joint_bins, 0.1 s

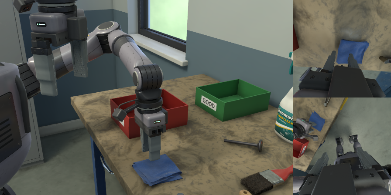R joints 151 -8 -112 61 -24 99 -118, 336 57 305, 0 0 -100, 0 -100 0, 94. L joints 122 50 -121 106 107 -76 92, 439 254 42, 5 -4 -100, 67 -74 6, 41. Torso joints 318. Camera 644 -379 485, -30 87 -39, 95 32 0

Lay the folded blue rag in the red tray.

128 128 128 126 128 130 128 255 130 127 122 128 128 133 128 112 126
